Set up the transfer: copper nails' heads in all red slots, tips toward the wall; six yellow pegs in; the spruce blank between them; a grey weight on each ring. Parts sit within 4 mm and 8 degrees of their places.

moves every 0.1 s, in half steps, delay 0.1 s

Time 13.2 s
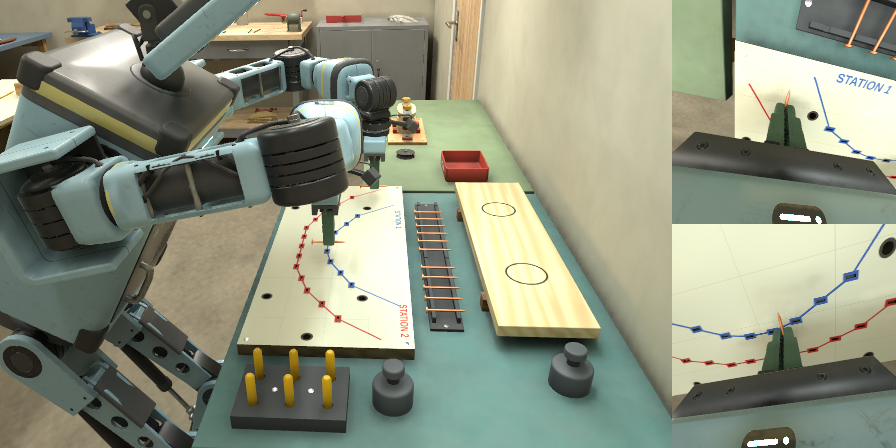C526 R492627484501600500492500400003e491556409 L518626551500600500492500400003e470570612

R472518502 L477520507
R491516500 L491514504
R497510499 L498510501
R500504500 L500504500500498500500
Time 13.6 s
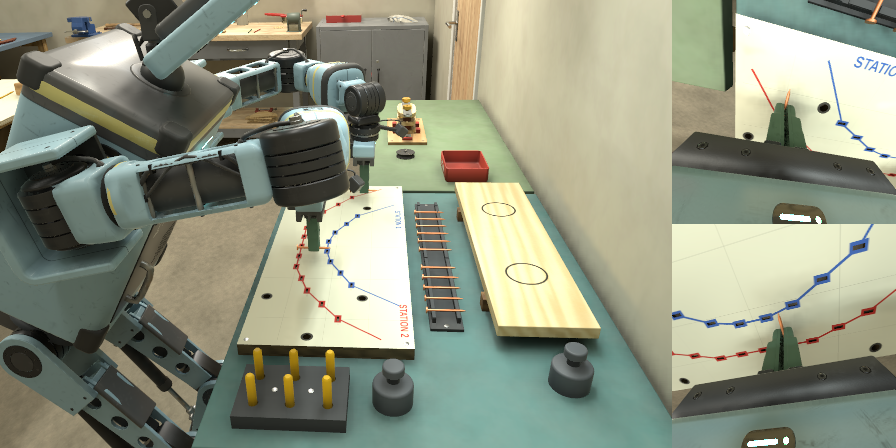C526 R488630484500600500493500400003e491558410 L515630552500600500492500400003e468571614

hold
hold
hold
R503512501 L506500499
R503522501 L511502499
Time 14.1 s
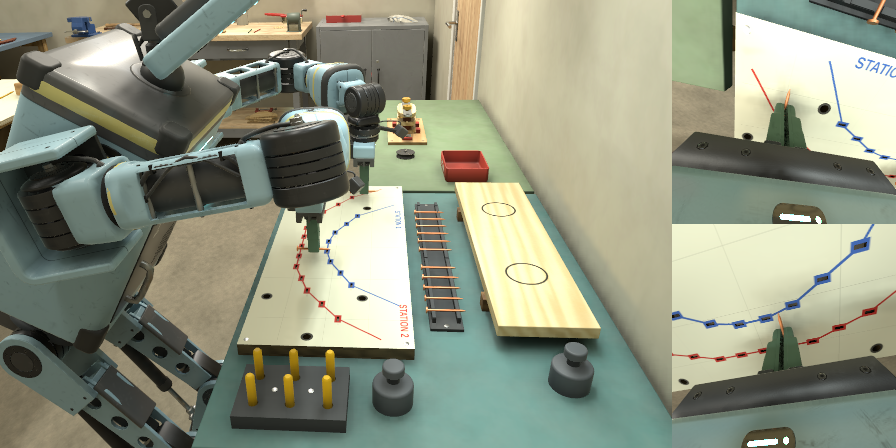C526 R489630484500600500492500400003e491559410 L516630553500600500493500400003e469571613

R501520502 L504510500
R500510500 L496518502
R502504499 L496516500
R506502499 L500510500
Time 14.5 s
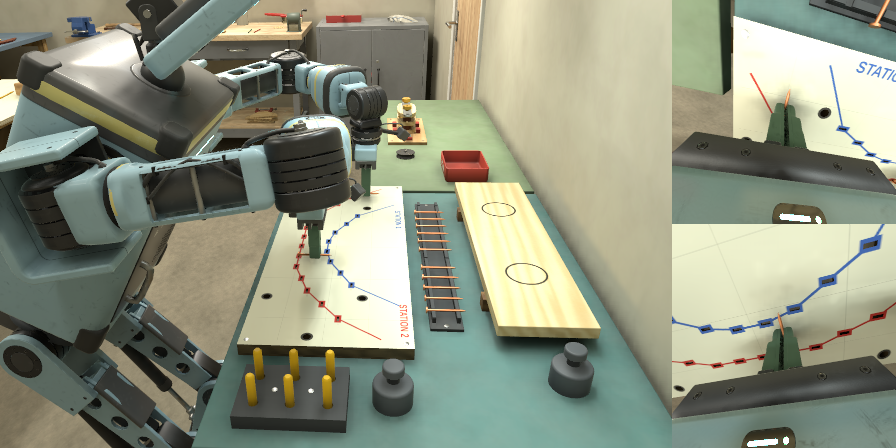C526 R489634485500600500492500400003e492560410 L516632553500600500493500400003e469573613

L503506501
L504504500
R504502498 L504502500
R504502498500500500518 L504502500500500500518
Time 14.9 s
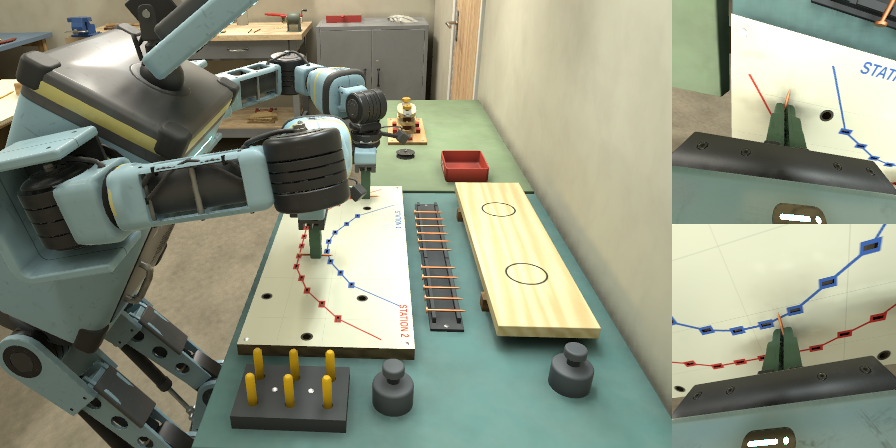C526 R489634485500600500493500400003e492560410 L517633553500600500493500400003e469573613

hold
hold
hold
R502500499 L501500497
